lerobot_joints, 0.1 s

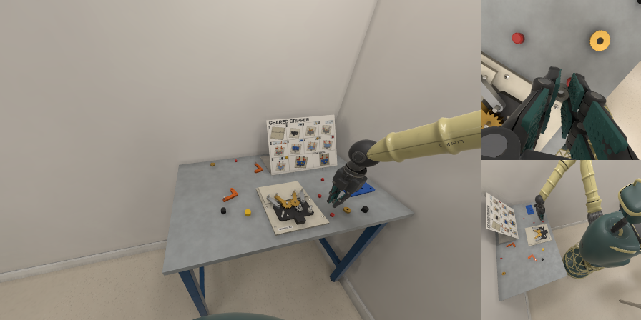R joints 158 40 5 124 122 44 93, 593 -366 79, 6 3 -100, -85 -52 -7, 13. Torso joints 560. Base. Camera 138 2 577, 82 3 -57, 4 -100 0
{"j1.pos": 158.0, "j2.pos": 40.0, "j3.pos": 4.8, "j4.pos": 124.3, "j5.pos": 122.1, "j6.pos": 44.1, "j7.pos": 93.3, "grip.pos": 12, "t1.pos": 560.2, "forward.pos": 0.0, "left.pos": 0.0, "turn_left.pos": 0.0}

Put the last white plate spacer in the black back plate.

{"j1.pos": 155.6, "j2.pos": 41.1, "j3.pos": 11.8, "j4.pos": 126.2, "j5.pos": 121.2, "j6.pos": 46.8, "j7.pos": 81.5, "grip.pos": 0, "t1.pos": 560.2, "forward.pos": 0.1, "left.pos": 0.0, "turn_left.pos": 0.0}
